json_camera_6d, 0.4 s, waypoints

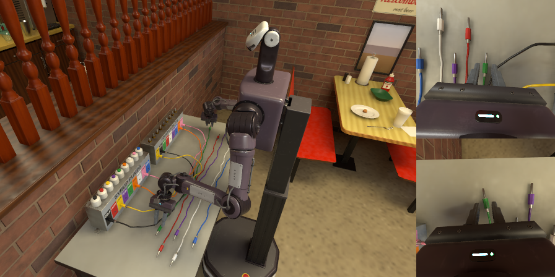R 12 -103 1892, 5 48 87, 97 18 -16, 27. L -226 391 1209, -19 96 21, -94 -24 25, 27. Base. Camera 1878, 5 -80 -60
{"right": {"position": [0.012, -0.103, 1.892], "rotation": [0.232, -0.857, 0.459, 0.971, 0.178, -0.159], "gripper": 0.027}, "left": {"position": [-0.226, 0.391, 1.209], "rotation": [-0.288, 0.155, -0.945, -0.939, -0.238, 0.247], "gripper": 0.027}, "base": [0.000, 0.000, 0.000]}

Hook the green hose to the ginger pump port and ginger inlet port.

{"right": {"position": [0.013, -0.074, 1.917], "rotation": [0.115, -0.874, 0.473, 0.993, 0.099, -0.058], "gripper": 0.027}, "left": {"position": [-0.226, 0.418, 1.236], "rotation": [-0.281, 0.156, -0.947, -0.942, -0.233, 0.241], "gripper": 0.021}, "base": [0.000, 0.000, 0.000]}
